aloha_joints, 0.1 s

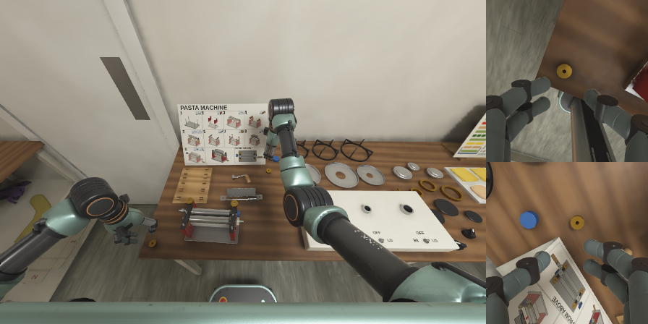R joints 48 -13 64 -11 -106 -149, 652 -125 134, 11 -1 -99, -90 43 -10, 34, tips 0 -26 145, 12 25 146, -12 25 146. L joints -15 60 138 60 -101 152, 308 331 104, -3 -1 -100, 36 -93 0, 35, tips 0 27 146, 12 -25 147, -12 -25 147. Torso joints 772. Base. Head 0 49. Camera 132 2 671, 65 0 -76, 0 -100 0
[-0.270, 1.051, 2.401, 1.039, -1.760, 2.649, 0.27, 0.000, 0.027, 0.146, 0.012, -0.025, 0.147, -0.012, -0.025, 0.147, 0.841, -0.234, 1.111, -0.189, -1.848, -2.595, 0.27, 0.000, -0.026, 0.145, 0.012, 0.025, 0.146, -0.012, 0.025, 0.146, 0.772, 0.000, 0.000, 0.000, 0.001, 0.856]

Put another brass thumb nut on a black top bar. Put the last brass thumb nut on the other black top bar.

[-0.347, 0.953, 2.372, 0.893, -1.725, 2.571, 0.27, 0.000, 0.027, 0.146, 0.012, -0.025, 0.146, -0.012, -0.025, 0.147, 0.857, -0.210, 0.954, -0.150, -1.778, -2.577, 0.27, 0.000, -0.026, 0.145, 0.012, 0.025, 0.146, -0.012, 0.025, 0.146, 0.773, 0.000, 0.000, 0.000, 0.002, 0.855]
